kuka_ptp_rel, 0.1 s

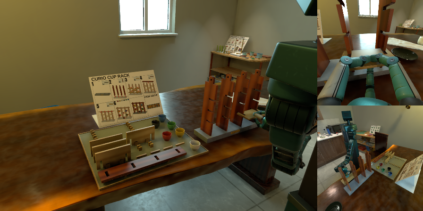R joints 57 31 62 106 -94 29, 565 -326 108, 100 3 -5, 0 -88 -48, 2, tips 0 -6 147, 6 4 148, -13 8 151. Torso joints 528. Base. Camera -318 462 605, 89 -24 -39, -25 -97 2

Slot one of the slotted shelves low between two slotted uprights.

PTP_REL {A1 -0.29, A2 -0.02, A3 -0.13, A4 -0.03, A5 0.23, A6 -0.23}
GRIP(23.0)
